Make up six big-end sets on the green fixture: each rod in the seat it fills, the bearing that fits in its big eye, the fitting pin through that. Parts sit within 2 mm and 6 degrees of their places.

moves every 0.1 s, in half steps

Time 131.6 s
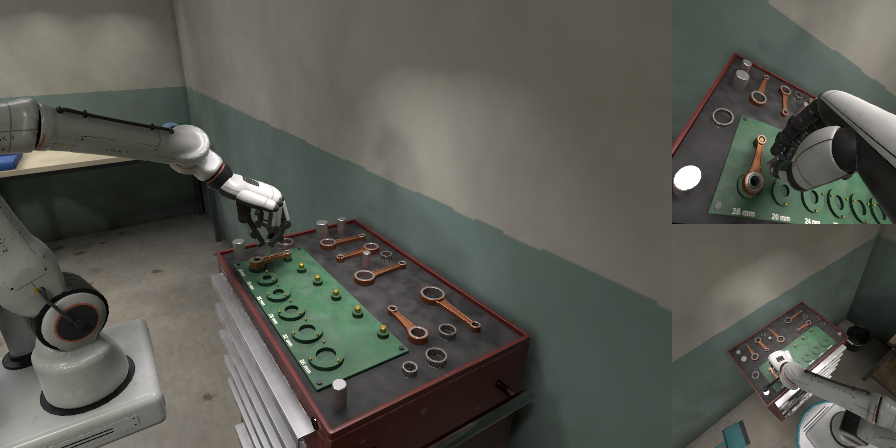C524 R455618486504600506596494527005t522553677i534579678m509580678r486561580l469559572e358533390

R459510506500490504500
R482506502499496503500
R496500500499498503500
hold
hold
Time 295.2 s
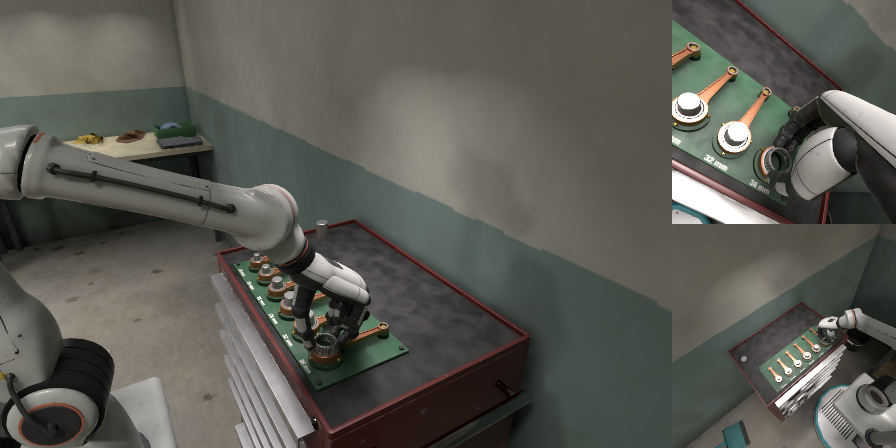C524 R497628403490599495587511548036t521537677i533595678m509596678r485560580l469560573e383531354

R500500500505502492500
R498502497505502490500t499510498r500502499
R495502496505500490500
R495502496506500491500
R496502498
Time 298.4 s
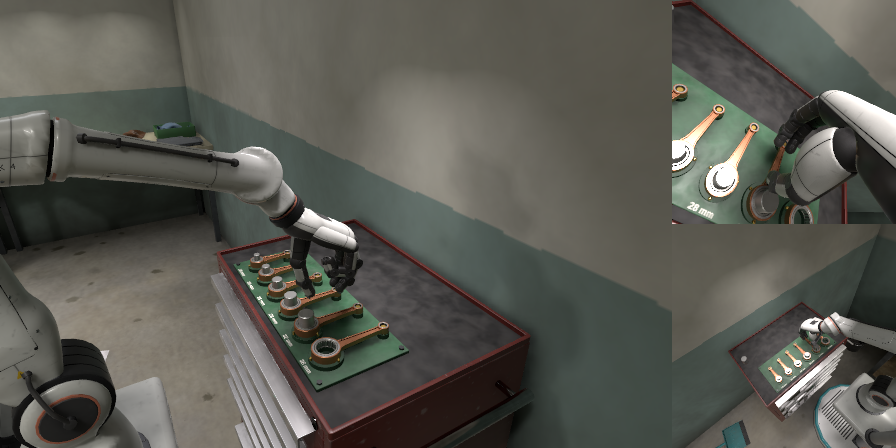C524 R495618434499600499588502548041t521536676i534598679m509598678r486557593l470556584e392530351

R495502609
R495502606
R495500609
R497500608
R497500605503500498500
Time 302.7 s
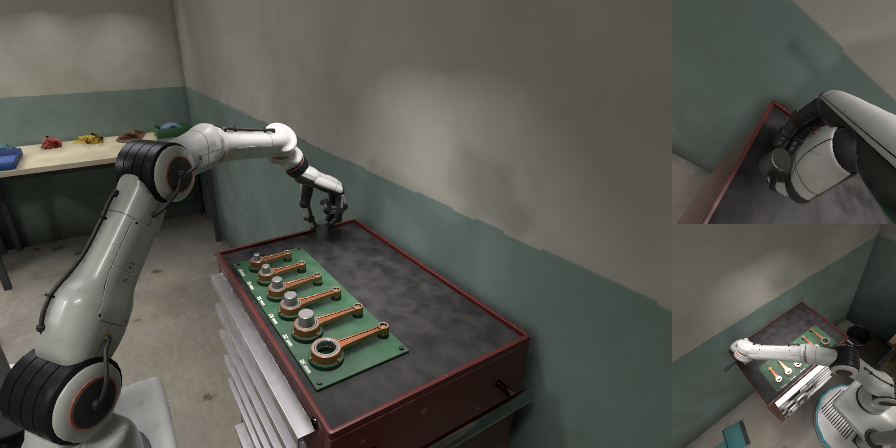C524 R492629535499600500588501548033t522539676i534593678m509593678r486557594l470556584e427553418

Rt500503500i500495500m500496500
Rt500503500i500499500m500496500
Rt500499500i500498499m501500500
Rt501513497i499492498m500495498r500500498l500500498
Rt502527492i498485496m499488495r500500496l500500496
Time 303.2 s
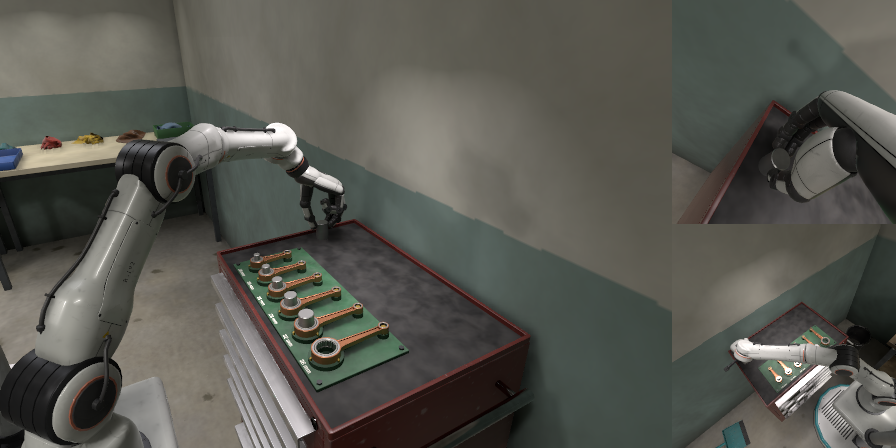C524 R492629535499600500588501548028t522541676i534590678m509590677r486557593l470556583e427553418

Rr500500496l501500496
Rt502526492i498485496m500488496r500500496l501501496
Rt503527491m500488495r500500496l501501496
Ri497485495m500487495r500501496
Rt503528491r500501496l500501497
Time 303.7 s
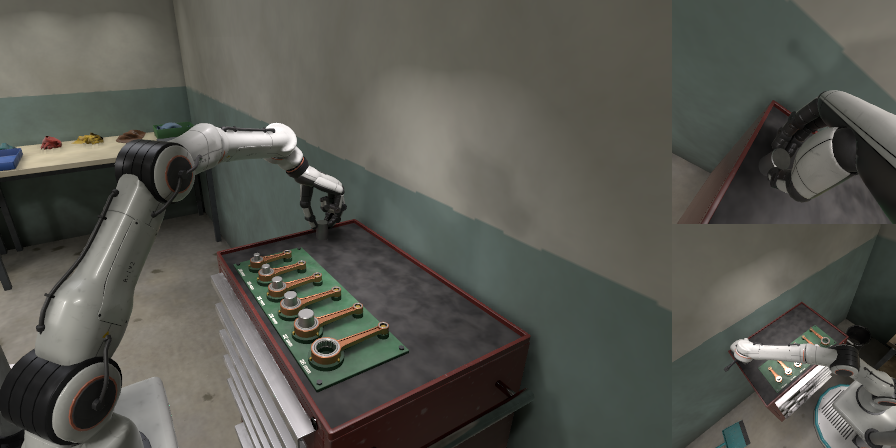C524 R491629535499600500588500548026t521542676i534589678m509589677r486557586l470557577e427553418

Rr499501496l500501497
R499486498
R499468498r499501497l500501497
R501438490t503530490i497484495
R500414477t504533488i497482494m499485493r500502498l500501498
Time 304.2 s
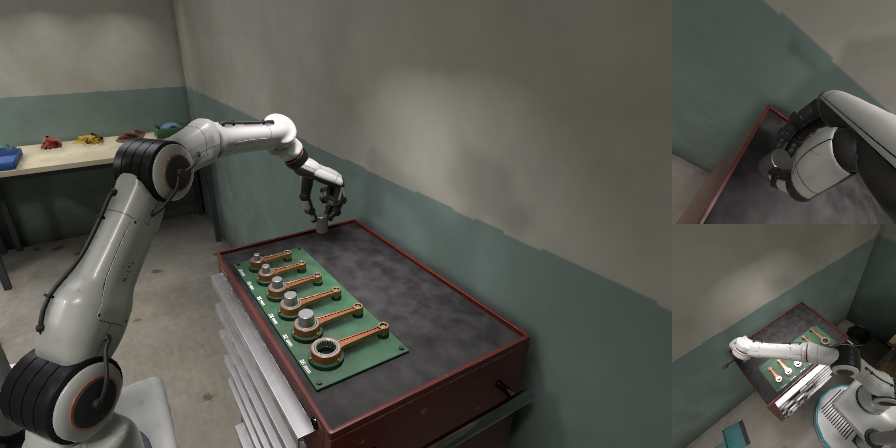C524 R492620534499600500588500548026t521542676i534590678m509590677r486558581l469559573e426553418

R502410454t505537486i497480493m499483492
R502426423m499483493r500502499
R504454401r500502499
R505478394
R503492392
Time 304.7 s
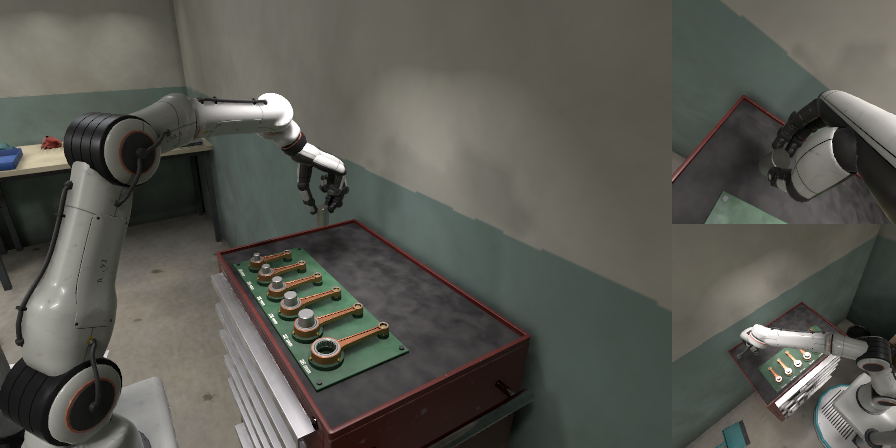C524 R493608511500600501588500548026t521543676i534590678m509589677r486561580l469559572e422539399

R502496393
R503496392
R505496391
R505496391
R503494392
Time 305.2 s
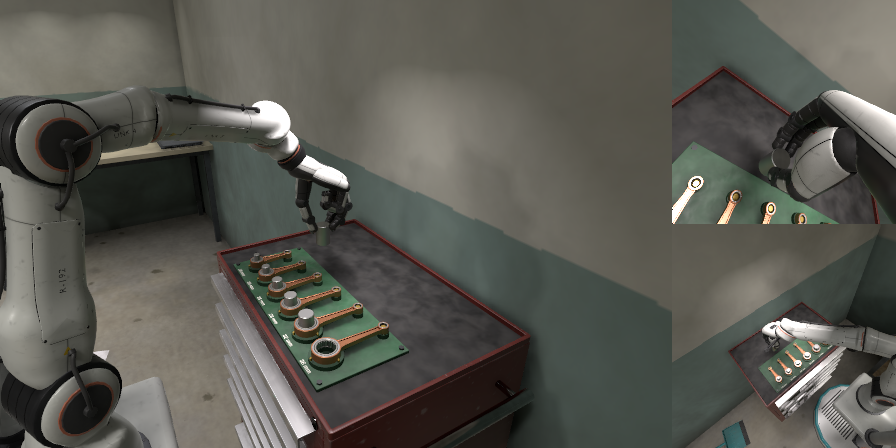C524 R494608482500600501588500548026t521543676i534590678m509589678r486561580l469559572e413530376

R503494392
R503494392
R503496392
R503496392
R504496389
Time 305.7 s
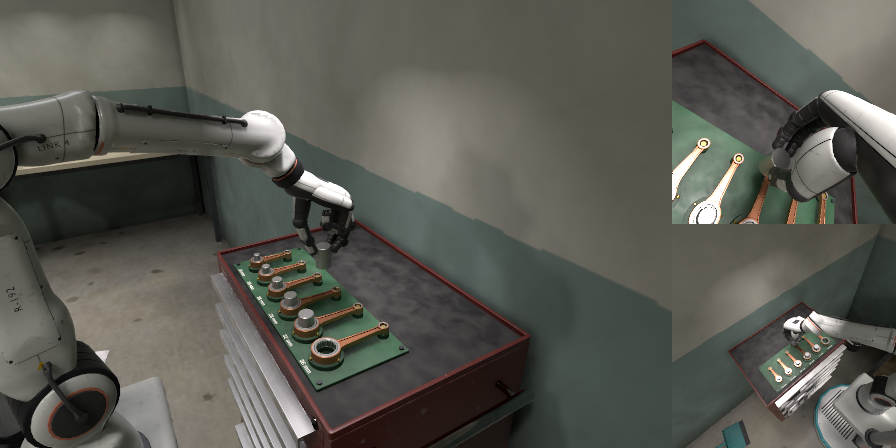C524 R495608453500600502588499548026t521543676i534590678m509589678r486561580l469559572e401529358

R505496394
R505496391
R506496393
R505500394
R503506392
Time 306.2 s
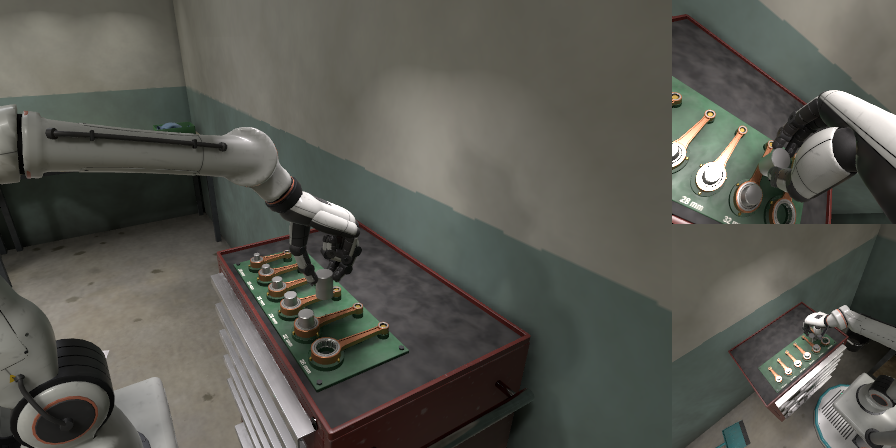C524 R496608424500600502588499548026t521543676i534590678m509589678r486561580l469559572e384532348

R505518394
R505532398
R504538415
R503532444
R504520472
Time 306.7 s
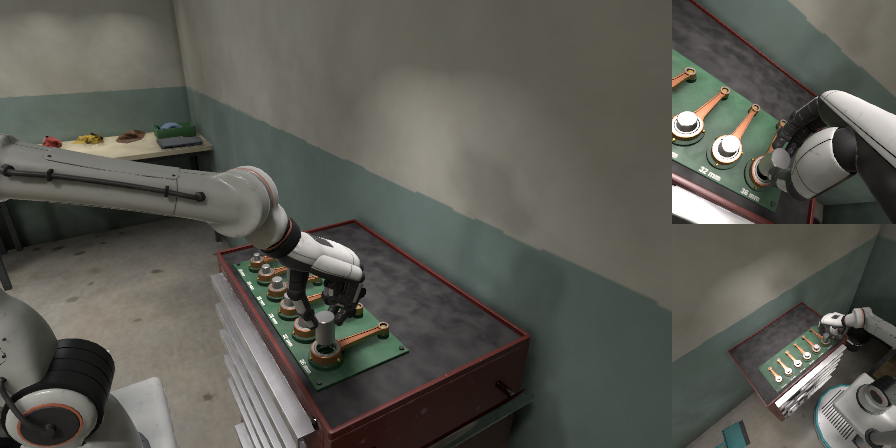C524 R497617403500600501588500548026t521543676i534590678m509589678r486561580l469559572e373534352

R503506489
R501498497497500499500
R500496500
hold
hold
hold
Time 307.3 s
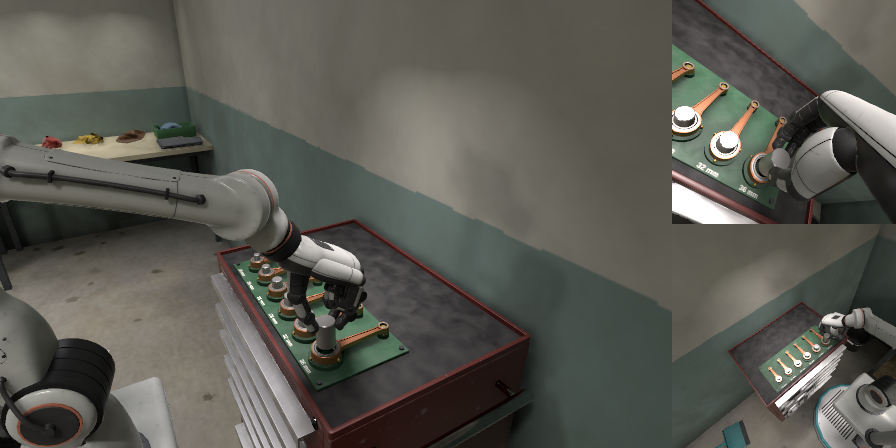C524 R497618402500600500588500548026t521543676i534590678m509589678r486561580l469559572e373534352

R501500502
hold
hold
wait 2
R499500498
R499504498502500499500
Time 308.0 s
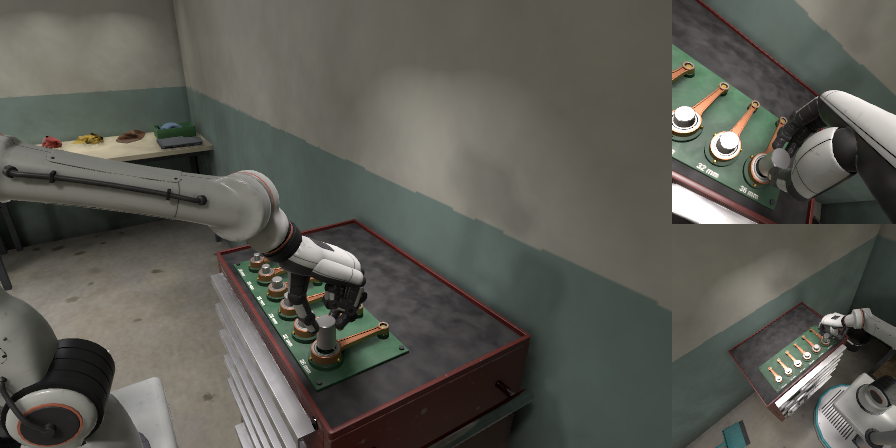C524 R497618402500600500588500548026t521543676i534590678m509589678r486561580l469559572e374534352

R499508498
R499508498
R500508500
R500508500
R499508498
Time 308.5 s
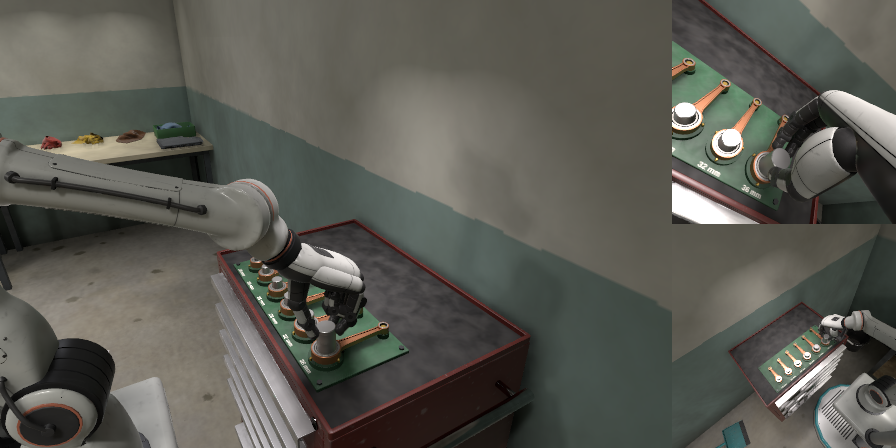C524 R497621402500600501588499548026t521543676i534590678m509589678r486561580l469559572e374534352

R499508498
R499510498
R500510500
R500508500
R500508500
